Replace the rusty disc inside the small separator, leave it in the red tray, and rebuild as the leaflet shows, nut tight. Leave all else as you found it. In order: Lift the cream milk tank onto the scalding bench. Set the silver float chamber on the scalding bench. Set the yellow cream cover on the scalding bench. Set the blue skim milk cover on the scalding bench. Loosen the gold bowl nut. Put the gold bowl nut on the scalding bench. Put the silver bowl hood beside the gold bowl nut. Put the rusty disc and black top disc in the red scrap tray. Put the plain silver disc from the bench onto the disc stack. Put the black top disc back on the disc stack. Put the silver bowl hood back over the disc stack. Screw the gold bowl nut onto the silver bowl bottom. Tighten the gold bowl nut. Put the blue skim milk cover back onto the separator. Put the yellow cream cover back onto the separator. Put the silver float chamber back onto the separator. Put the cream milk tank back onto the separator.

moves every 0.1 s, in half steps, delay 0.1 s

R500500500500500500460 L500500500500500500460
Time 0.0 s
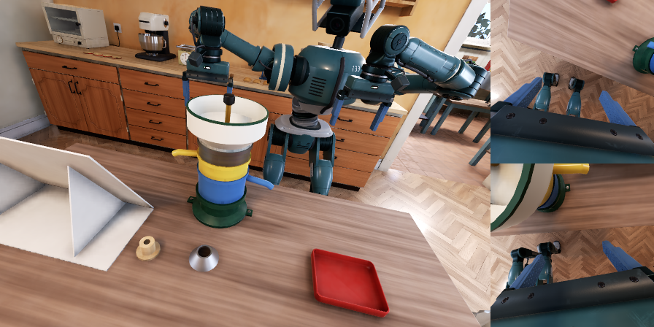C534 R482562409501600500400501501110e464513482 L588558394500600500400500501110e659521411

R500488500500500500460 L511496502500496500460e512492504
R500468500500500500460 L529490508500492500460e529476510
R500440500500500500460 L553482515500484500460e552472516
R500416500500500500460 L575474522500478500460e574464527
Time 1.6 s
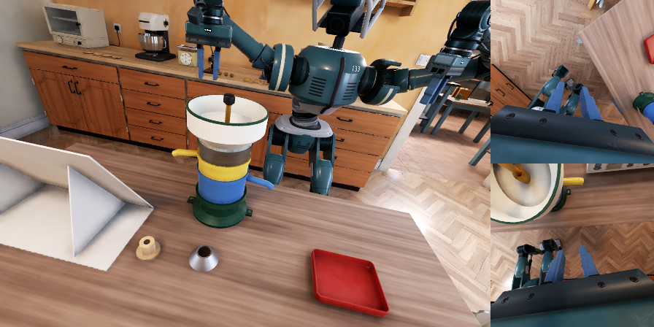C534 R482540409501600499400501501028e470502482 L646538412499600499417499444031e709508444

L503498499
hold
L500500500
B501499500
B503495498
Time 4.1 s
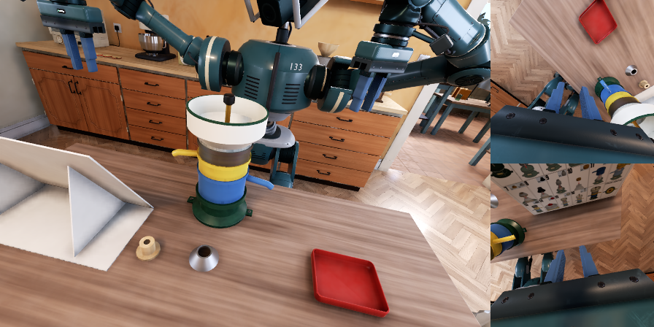C534 R408541388501600499401501515028e406502462 L571538367501600500410501456031e636508389

B506492497
hold
hold
hold
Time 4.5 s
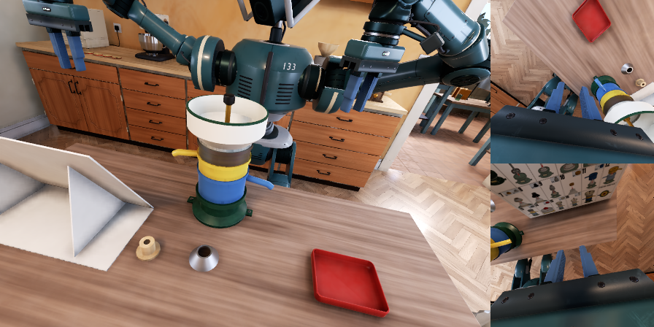C534 R405541388501600499401501516028e403502462 L567538365501600500410501457031e634508388

hold
hold
hold
hold
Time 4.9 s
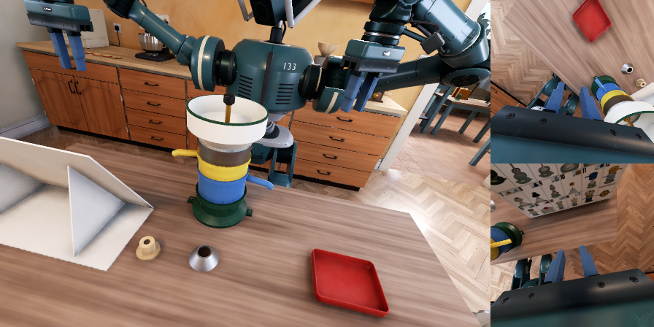C534 R405540388501600499401501516028e404502462 L567538365500600500410500457031e634508388

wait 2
R498500499497496501500
R496498495493494503500
R494498491491490503500e502498511
R492496490489486505500e504496512
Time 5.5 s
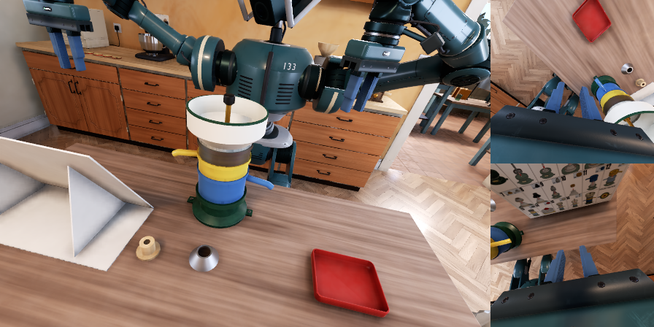C534 R404540387500600496401500513028e403502463 L567538365500600500410500457031e634508388

R491494489485484507500e501500516
R490494486482480509500e501504520
R490492483480476511500e500506522
R489490480478472514500e500506524
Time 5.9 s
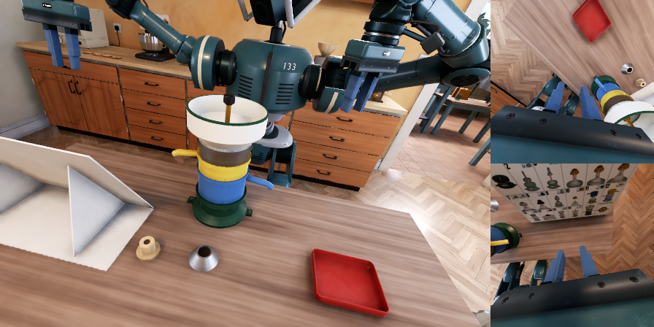C534 R403539384495599485400495499028e404503467 L567538365500600500410500457031e634508388

R489486478474468516500e501508527
R487484477473466518500e500510529
R488480475472464522500e500512529
R489474473469460527500e500516532
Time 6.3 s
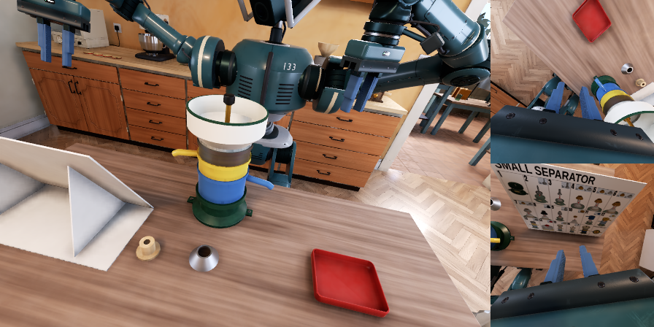C534 R400536380489593464404481478028e404505473 L567538365500600500410500457031e634508388

R493470471468456532500e499520533
R496464471468456536500e500518532
R500460471466454539500e499524533
R505454472465454544500e499528533
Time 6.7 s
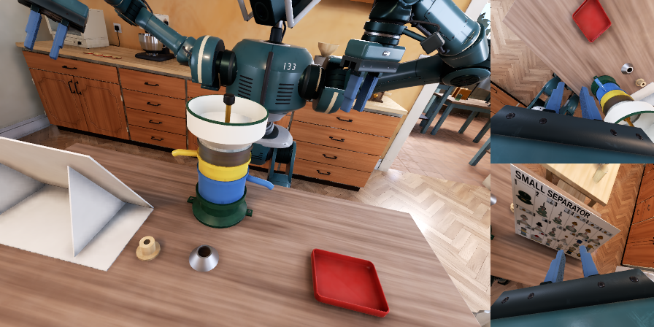C534 R398529373484578439424451458028e404509480 L567538365500600500410500457031e634508388

R508446471462454549500e498530530
R512440469458458554500e496534527
R512432465452460559500
R513428460445466559500
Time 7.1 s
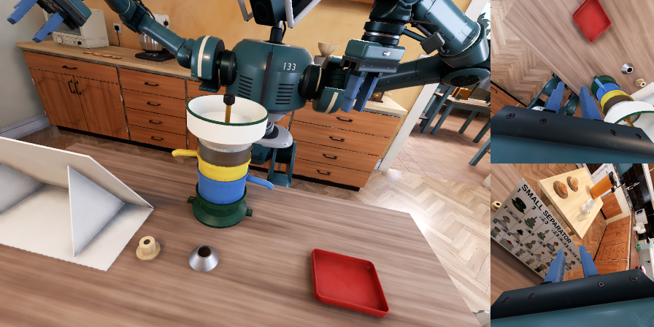C534 R401515366484544412471412462028e403517485 L567538365500600500410500457031e634508388

R517424458440470556500e485550497
R526422462438472552500e481554485
R537422467440474548500e480550476
R550426476441472547500e482544470
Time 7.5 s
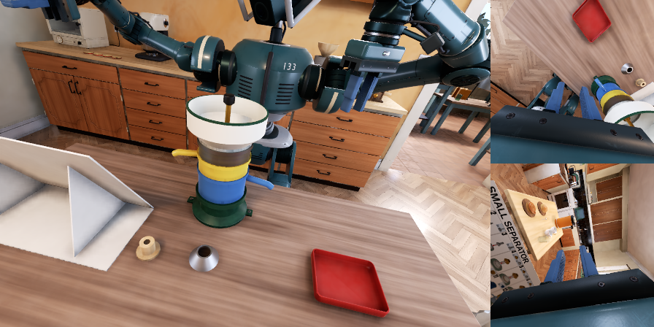C534 R405501359493502400508400497028e399527483 L567538365500600500410500457031e634508388

R567432488440468551500
R584438502441468557500
R602446517443466565500
R617456532442466574500e486522457
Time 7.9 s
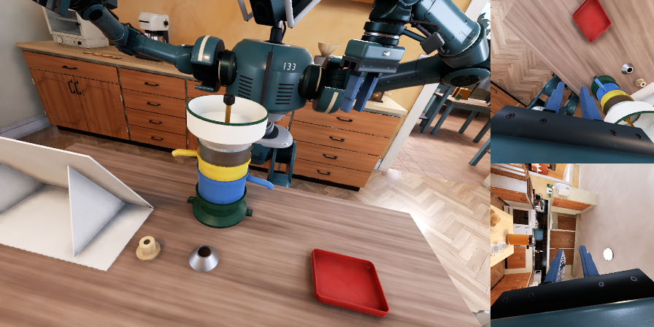C534 R420486358523463410541420543028e396535475 L567538365500600500410500457031e634508388

R624478542440466580500e489518456
R624498549442466581500e490512454
R620524551446466582500e493504454
R615548552448466583500e497500452
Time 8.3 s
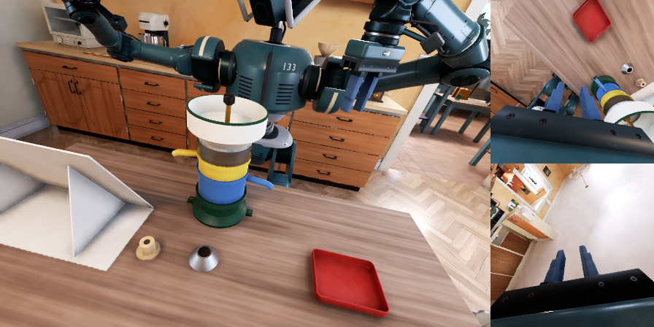C534 R446483367567457440557477579028e394538465 L567538365500600500410500457031e634508388

R600570549451466585500e496490456 Le502498501
R581586544455466586500e501484460
R569604545457464594500e502476458
R542610534466466588500e503472463
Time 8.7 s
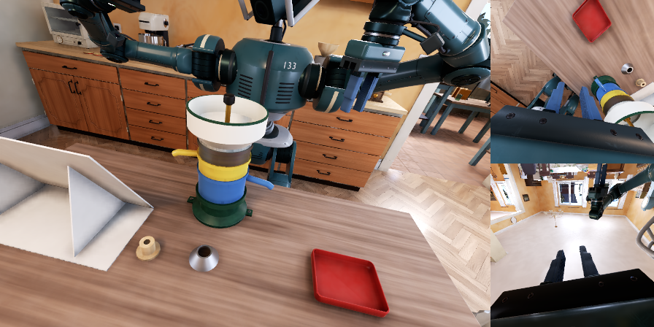C534 R466499377595494470530537588028e393535456 L567538365500600500410500457031e634508388

R512606525473470581500e504470469
R488602521477472579500e505468475
R470592516483474578500e505464482
R453580512488478574500e507464483
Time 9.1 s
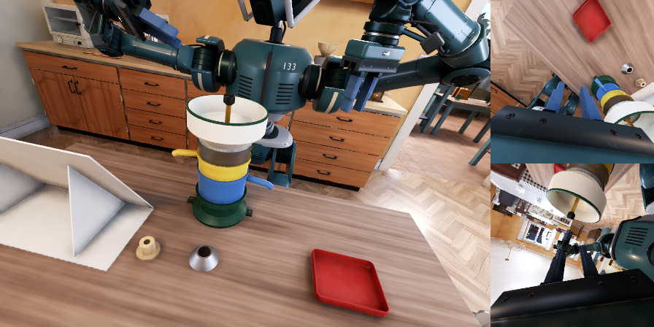C534 R468521382588546486482558580028e394528451 L567538365500600500410500457031e634508388

R440566510492480572500e507464486
R431552508496484565500e508464491
R427538508499488562500e509464494
R426526509500490556500e509468497
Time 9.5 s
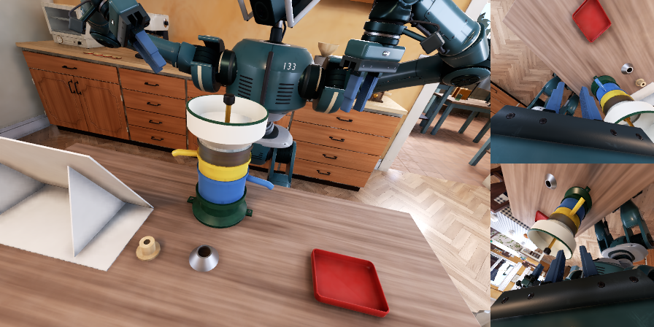C534 R454535384556583493445543572028e396521449 L567538365500600500410500457031e634508388

R428514509504492551500e508470498
R433504510504496547500e508474498
R439498511503498541500e507476500
R446496511503500534500e507480500
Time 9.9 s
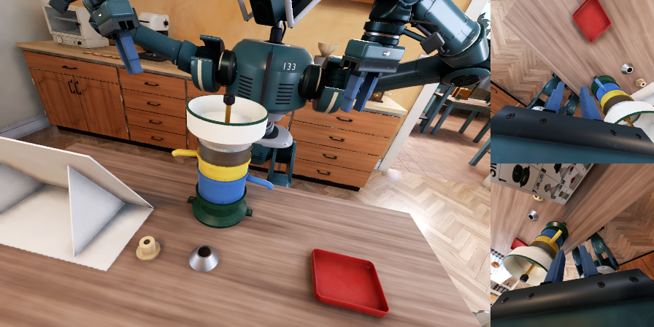C534 R439537386522597496430519569028e398515449 L567538365500600500410500457031e634508388

R456492511505500528500e506482502
R464492509504500522500e506486502
R475492507503500517500e503490502
R484496506502502511500e502492504
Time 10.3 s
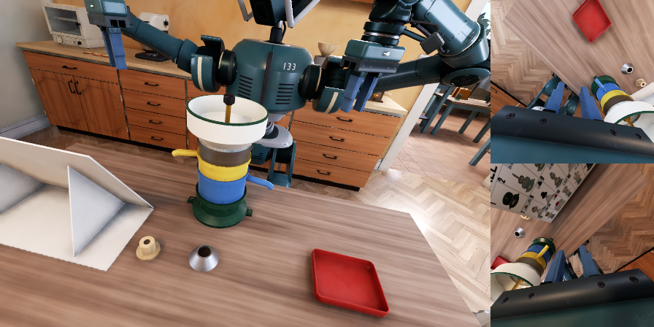C534 R430536388503600499428503570028e399512450 L567538365500600500410500457031e634508388

R492498502e502496501
hold
hold
hold
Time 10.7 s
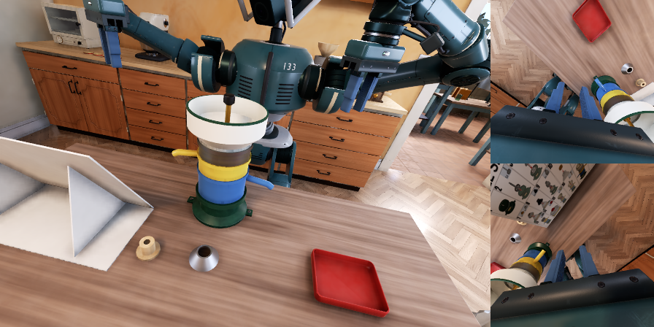C534 R429535388500600500429500570028e399512450 L567538365500600500410500457031e634508388

R511504498500498500506 L482500505500500500497
R521510498 L463502511
R525512495 L439504519
R522510496 L419504522
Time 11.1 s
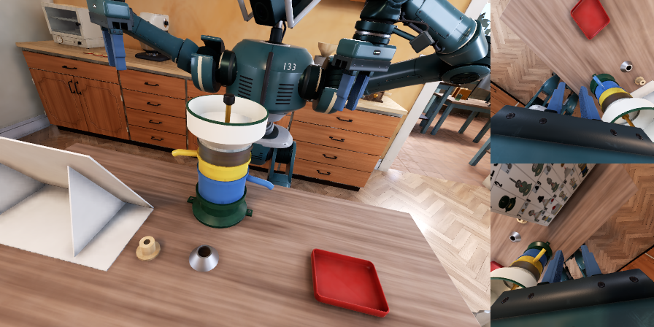C534 R433537388500600500428500570034e399511449 L558538368501600500410501457028e629506385

R514506497 L408504524e432464472
L407504526e427464476
L409504527e424470477
L409504527e420474479
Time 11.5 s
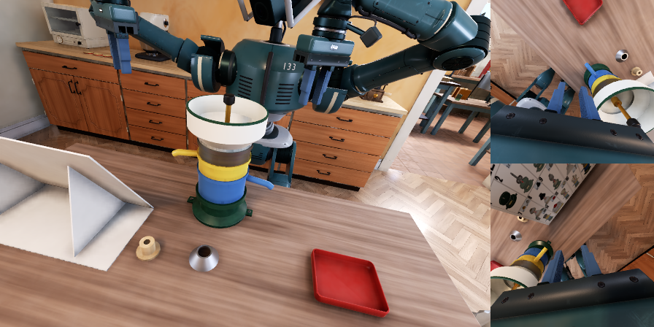C534 R434538388500600500428500570034e400511448 L541539373501600500410501457028e613498379

L407504526e416476484
L413504525e420480489
L432504521e437486493
L454502514e458492498
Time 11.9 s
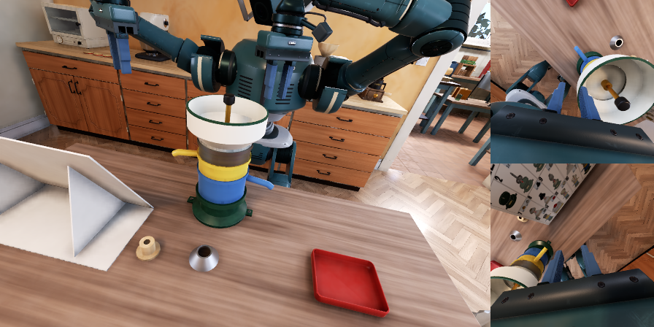C534 R434538388500600500428500570034e400511448 L523540378501600500410501457028e596494376

L477502506e478496500
L492500502
hold
L500500500
L501504498
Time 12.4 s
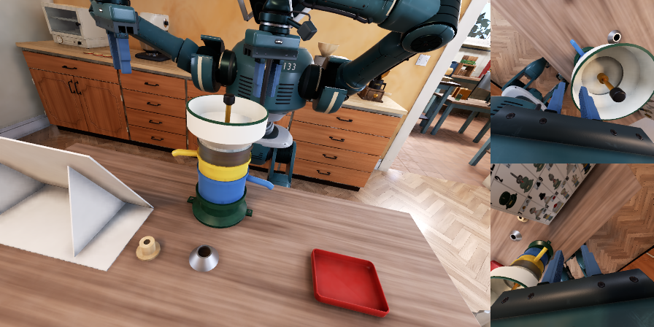C534 R434538388500600500428500570034e400511448 L519540379500600500410500457028e593493376

L503516495
L504530491
L505544493
L502550497
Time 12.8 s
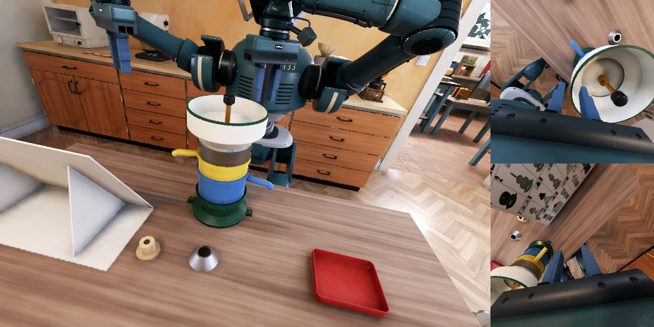C534 R434538388500600500428500570034e400511448 L520544378500600500410500457028e594496375

L500540500
L500528500
hold
L500504500
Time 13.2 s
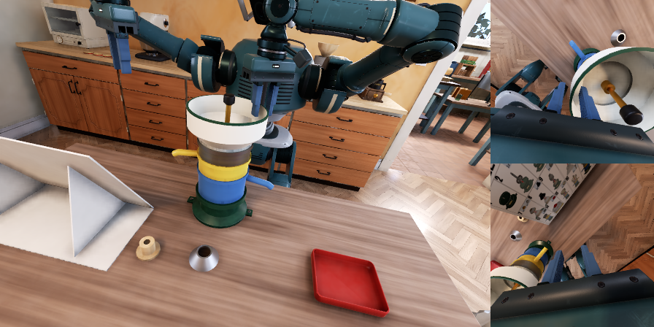C534 R434538388500600500428500570034e400511448 L520552378500600500410500457028e594499373

hold
L500500500497500501473
hold
L500500500500500500500
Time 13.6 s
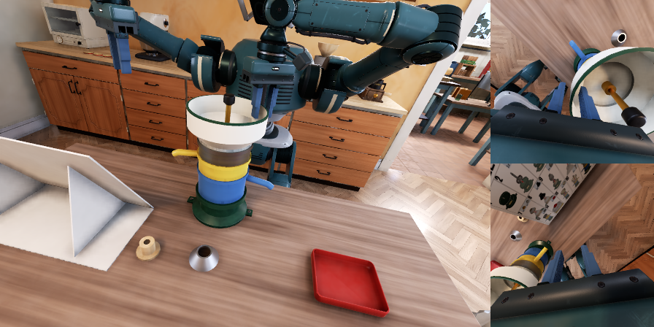C534 R434538388500600500428500570034e400511448 L520552378500600499410500457018e594498373

hold
hold
hold
L500494500
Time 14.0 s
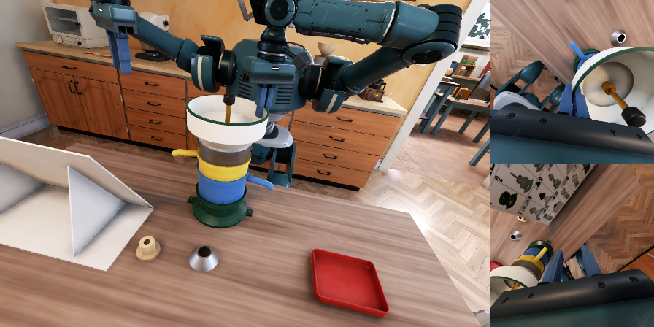C534 R434538388500600500428500570034e400511448 L520552378500600499410500457004e594498373

L500480500
L516464499500494500500
L546454500499484502500e550482522
L578460500498476503500e582488529
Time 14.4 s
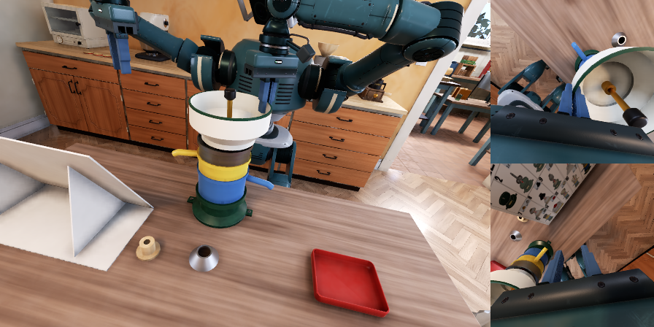C534 R434538388500600500428500570034e400511448 L524546378502600500412501452004e598496375

L598480499498470503500e601504533
L605502499501468503500e607518535
L608512499501466503500e608528540
L605522499499468502500e603536541
